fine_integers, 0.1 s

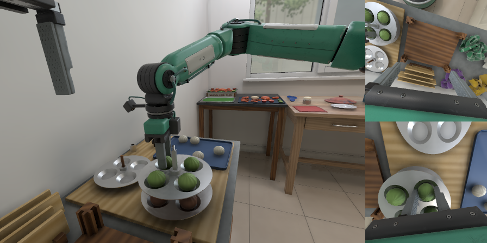R 614 -69 931, 0 0 -100, 7 -100 0, 36. L 638 205 1152, 0 0 -100, 0 100 0, 110. Base. Camera 449 302 1164, 27 -91 -31, -96 -27 -5
61424,-6878,93109,31389,1068,-18,3592,63846,20544,115162,19,-31395,-7,11000,0,0,0

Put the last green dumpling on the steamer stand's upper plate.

61420,-6919,93116,31404,1063,-22,5192,63868,20532,115154,20,-31407,-19,11000,5,8,2
